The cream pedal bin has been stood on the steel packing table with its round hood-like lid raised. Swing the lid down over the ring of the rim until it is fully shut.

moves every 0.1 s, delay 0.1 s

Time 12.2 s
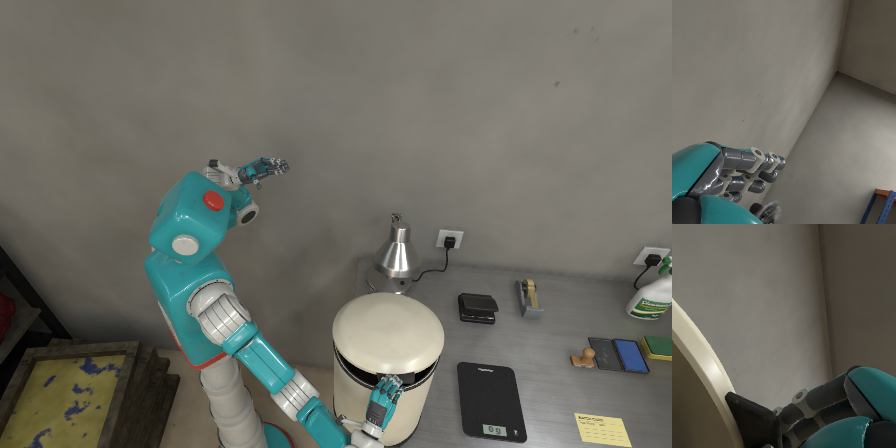C543 R524701348555516582500402519001t510522582i513533582m501533583r491533580l482530573e473723351 L460639437568486428435533432063t510508581i514431582m503430583r492430580l481431568e427697475

R498520496509500500500
R498514497506500500500m499493496
R498509499504500500500
R497506499503500500500
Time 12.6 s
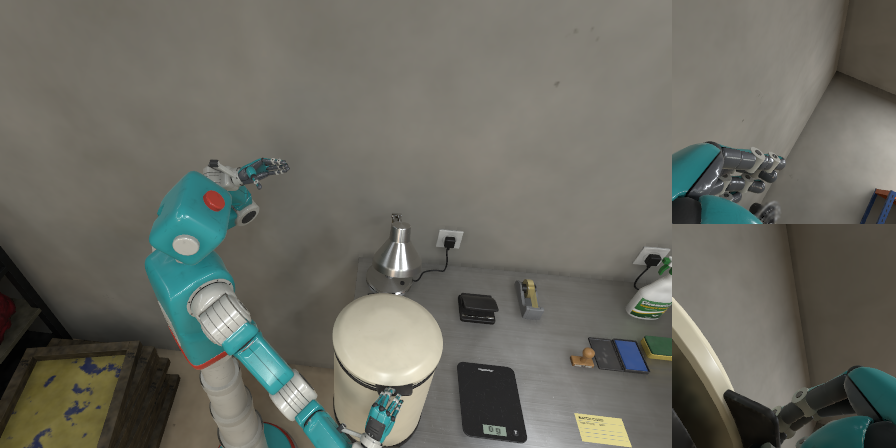C543 R524710347555505583500400506001t510523583i514533582m506533583r491533580l482530573e472725352 L461639437568486428435533432063t510508581i514431582m503430583r492430580l481431568e427696475

R498504499502499500500
R498503499501499500500
R498502499501500500500
R498501500501500500500t500517493m498492495r501500500
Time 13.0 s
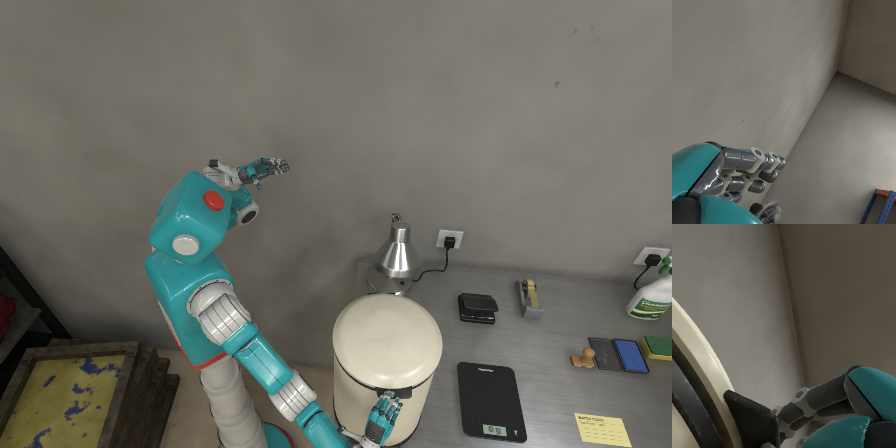C543 R524712347555502584500400503001t510523583i514533582m506533583r491533580l482530573e472725352 L461639437568485428435533432063t510508581i514431582m503430583r492430580l481431568e427696475

R498501500501500500500
R498501499
R498501499501499500500
hold
